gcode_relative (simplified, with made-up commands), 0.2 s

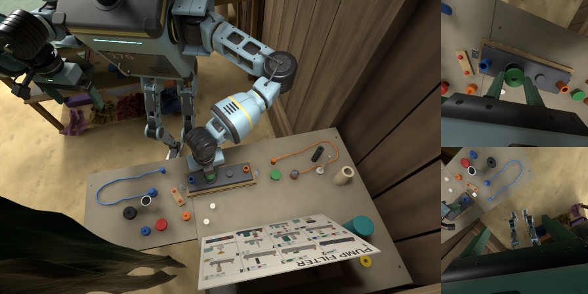R 433 3 376, 0 0 -100, 0 -100 0, 110. L 472 347 85, 0 1 -100, -43 90 1, 41. Base. Camera 794 486 889, -47 -13 -87, -17 98 -6

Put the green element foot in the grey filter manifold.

T2 G91 G1 X-0.4 Y-0.8 Z-0.7 A-0.3 B0.2 C-0.3 S31.8
